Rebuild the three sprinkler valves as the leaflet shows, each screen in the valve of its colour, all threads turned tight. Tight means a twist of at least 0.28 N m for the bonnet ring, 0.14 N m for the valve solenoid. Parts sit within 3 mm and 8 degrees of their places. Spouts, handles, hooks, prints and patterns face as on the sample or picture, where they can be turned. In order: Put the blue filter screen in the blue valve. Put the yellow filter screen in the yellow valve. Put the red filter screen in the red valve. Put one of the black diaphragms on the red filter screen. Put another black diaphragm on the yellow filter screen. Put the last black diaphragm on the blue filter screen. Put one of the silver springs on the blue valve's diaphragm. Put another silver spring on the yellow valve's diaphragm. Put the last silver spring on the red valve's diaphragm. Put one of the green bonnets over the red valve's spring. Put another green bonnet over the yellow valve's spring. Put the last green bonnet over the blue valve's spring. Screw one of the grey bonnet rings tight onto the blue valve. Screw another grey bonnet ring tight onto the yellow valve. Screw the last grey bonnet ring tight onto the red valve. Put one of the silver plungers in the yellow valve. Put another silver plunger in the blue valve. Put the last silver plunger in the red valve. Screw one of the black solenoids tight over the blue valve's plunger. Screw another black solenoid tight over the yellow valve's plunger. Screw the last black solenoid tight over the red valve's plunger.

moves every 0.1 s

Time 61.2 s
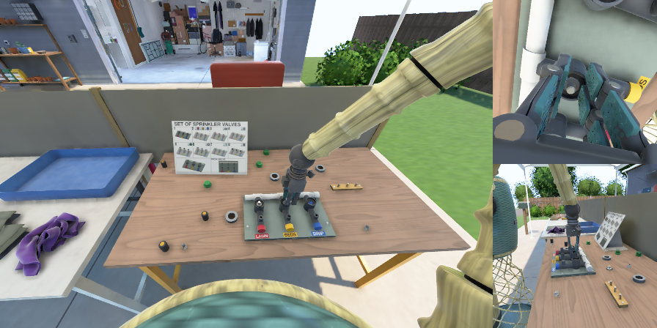C541 R546644361500600500506500400021e601488318 E500541

hold
hold
R499495499
R499488499499500500524
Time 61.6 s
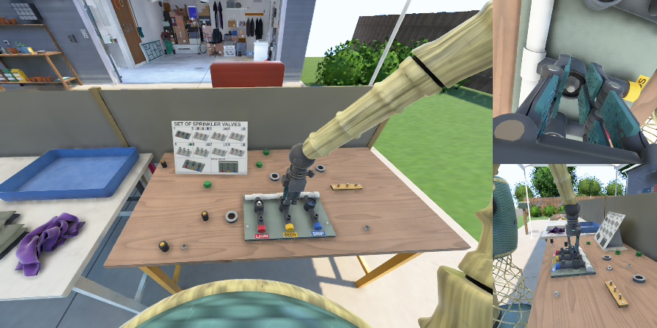C541 R546644360500600500506500400021e601488317 E500541

R505486508
R513491521e521508496
R521499532e524516502
R526506538e522520508
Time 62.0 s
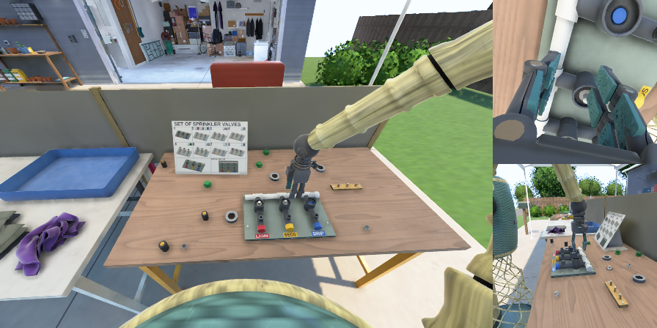C541 R553640371499600499506499400045e609491315 E500541

R527510541e519522511
R527512541e516524512
R528513542e514524512
R528513541e512524513
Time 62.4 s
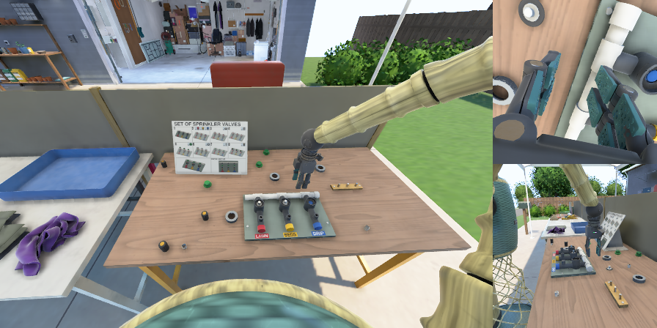C541 R565645389499600499506499400045e617501321 E500541

R526513540e510524513
R525514538e507523514
R522514532e505521512
R517514525e503518511
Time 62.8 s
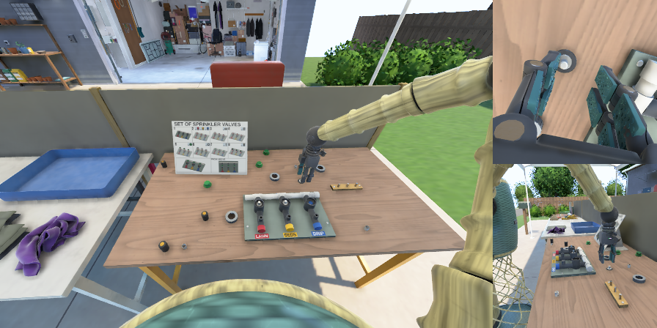C541 R574650403499600498506498400045e621512326 E500541

R510511516e501513508
R504507508e500506505
R501504503e499502502
Re499500501
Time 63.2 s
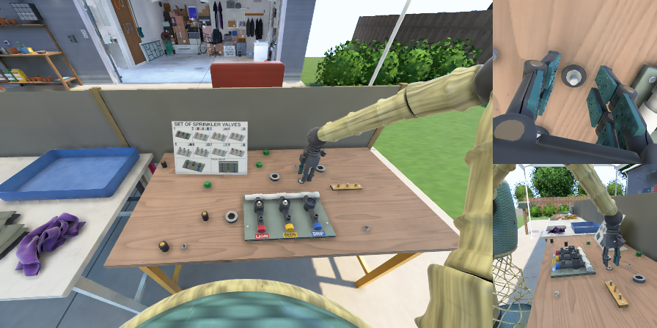C541 R577654407499600499506499400045e621517329 E500541

R500501500
hold
hold
R500501499501500500500
